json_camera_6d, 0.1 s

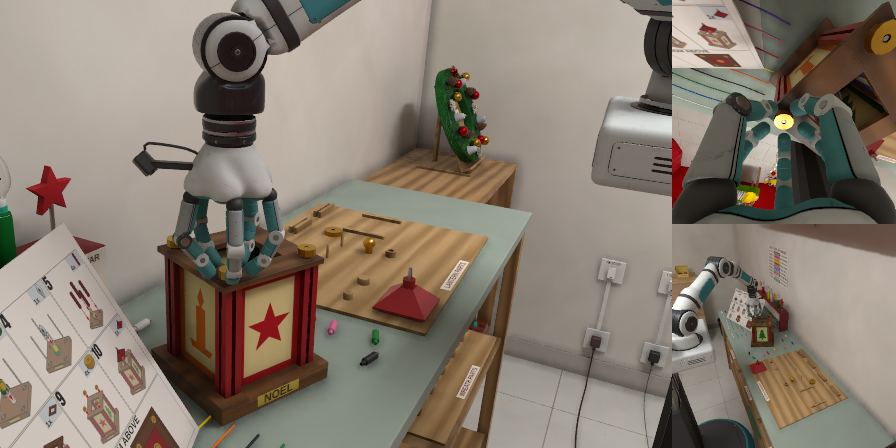R -129 47 776, -6 94 34, 83 -14 54, 36, tips 0 -26 146, 25 -8 146, 15 21 147, -15 21 146, -25 -8 146. Base. Camera 526, 6 -94 -34
{"arm": {"position": [-0.129, 0.047, 0.776], "rotation": [-0.553, -0.314, 0.772, 0.831, -0.145, 0.537], "gripper": 0.036, "thumb": [0.000, -0.026, 0.146], "index": [0.025, -0.008, 0.146], "middle": [0.015, 0.021, 0.147], "ring": [-0.015, 0.021, 0.146], "little": [-0.025, -0.008, 0.146]}, "base": [0.000, 0.000, 0.000]}

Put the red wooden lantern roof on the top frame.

{"arm": {"position": [-0.113, 0.019, 0.785], "rotation": [-0.553, -0.314, 0.772, 0.831, -0.143, 0.537], "gripper": 0.040, "thumb": [0.000, -0.028, 0.146], "index": [0.026, -0.008, 0.146], "middle": [0.016, 0.023, 0.146], "ring": [-0.017, 0.023, 0.146], "little": [-0.027, -0.009, 0.146]}, "base": [0.000, 0.000, 0.000]}
